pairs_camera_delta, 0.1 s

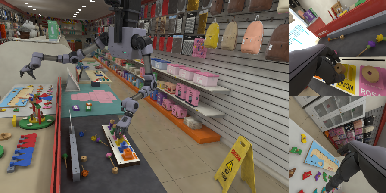R -1070 -180 1765, -21 61 76, -97 -23 -9, 96, tips 15 -12 123, 26 105 124, 5 106 125, -16 106 122, -40 102 103. L -167 268 1341, -8 95 29, 50 -22 84, 39, tips 15 -20 124, 23 -74 126, 5 -74 125, -11 -40 66, -27 -37 59. Base. Camera 745, 8 -96 -28

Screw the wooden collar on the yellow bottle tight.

R: position x=+0 y=+0 z=+0 | L: position x=-1 y=+1 z=-1 rotation rx=+1.8 ry=-24.5 rz=-8.0 grip=-1 thumb thumb_x=+0 thumb_y=+0 thumb_z=+0 index index_x=+0 index_y=+1 index_z=-1 middle middle_x=+0 middle_y=+0 middle_z=+0 ring ring_x=+0 ring_y=+0 ring_z=-1 little little_x=+0 little_y=+0 little_z=+0 | base forward=+0 left=+0 turn_left=+0.0
